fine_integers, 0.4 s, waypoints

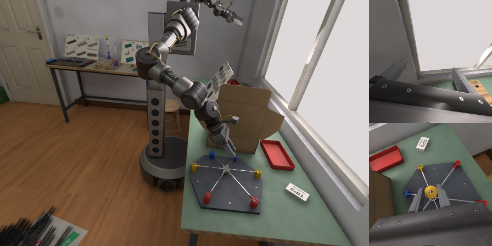R 294 -749 905, 60 -20 -77, -27 -96 4, 31. L 507 349 1338, 93 -17 -34, -25 -95 -21, 110. Base. Camera 67 -1347 1395, 3 85 -52, 100 1 7
29438,-74947,90536,28198,-3692,10025,3071,50720,34901,133825,-24986,5077,-17961,11000,0,0,0

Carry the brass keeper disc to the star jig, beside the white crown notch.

28590,-74887,85169,28105,-4530,10334,44,50768,34895,133852,-24979,5071,-17968,11000,3,-1,2
